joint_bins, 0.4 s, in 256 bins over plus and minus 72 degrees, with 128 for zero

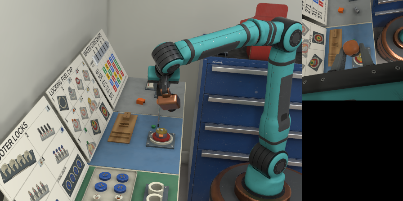R joints -22 1 96 -37 103 -63, 605 80 1041, -8 -67 -74, -99 12 0, 33. Camera 905 1481 1627, -17 -90 -41, -99 16 5

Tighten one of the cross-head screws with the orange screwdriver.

133 125 128 143 119 126 66
